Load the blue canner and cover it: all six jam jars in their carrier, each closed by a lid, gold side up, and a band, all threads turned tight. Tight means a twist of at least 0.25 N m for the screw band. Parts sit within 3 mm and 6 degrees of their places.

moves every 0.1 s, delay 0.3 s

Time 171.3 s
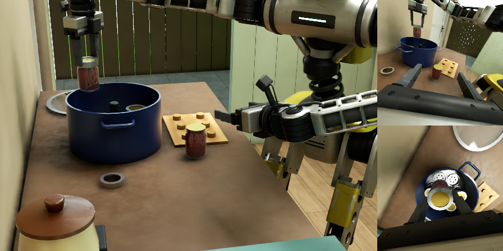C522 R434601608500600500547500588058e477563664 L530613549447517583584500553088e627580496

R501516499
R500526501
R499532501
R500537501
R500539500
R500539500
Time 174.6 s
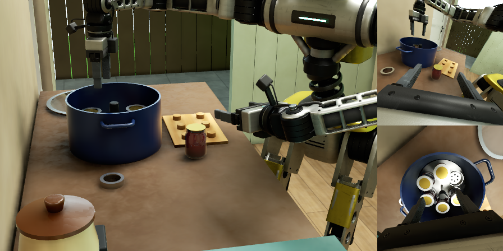C522 R447613601499600500506500600076e477565666 L530612549447517583585500553088e627580496

R515501439500467500500
R503501438499466499500
R492501438499466499500
R485509444499467500500
R483524453499468501500
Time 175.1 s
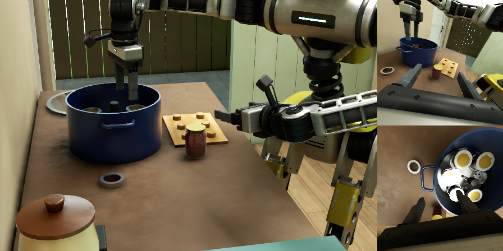C522 R464613574500600501446499584076e472562645 L530613549447517583585500553088e627580496

R485541467499468501500
R489554480499467500500
R492560491500468500500
R496560498500469501500
R498550501499474501500
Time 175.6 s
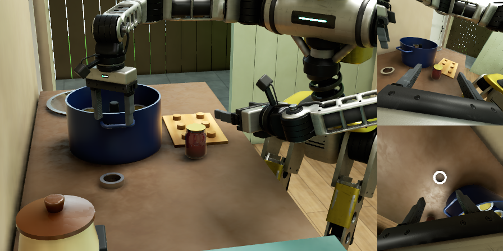C522 R459623547500600500407500537076e474566617 L530613549447517583584500554088e627580496

R499534501499482500500
R499518501499490500500
hold
R499501501
hold
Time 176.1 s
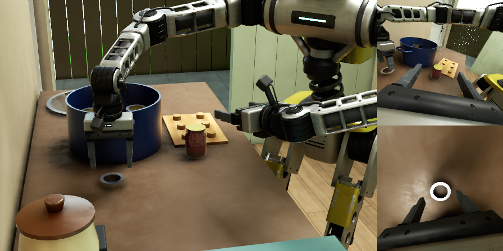C522 R457649544500600500401500488076e477578612 L530612549447517583584500553088e627580496

hold
hold
R500508500
R500516500
R500519500
R499515500
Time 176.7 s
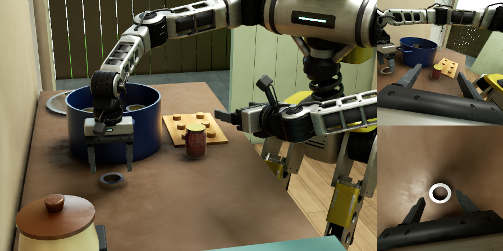C522 R457651544500600500401500485076e477579612 L530613549447517583584500553088e627580496

R500509500
R500504500500500501478
hold
hold
hold
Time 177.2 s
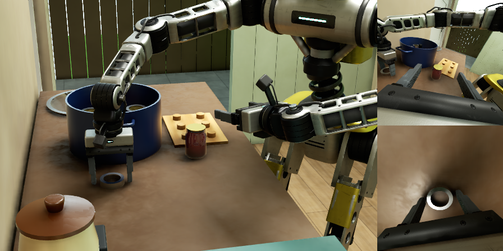C522 R457659544500600500401500485076e478583610 L530613549447517583584500553088e627580496

R500499500
R500493500500499500493 L505500501
R502485499500496500504 L512500503
R510474495500483499500 L524500506
R520468491501469499500e498481500 L533500508
R533467486501459500500 L538500509
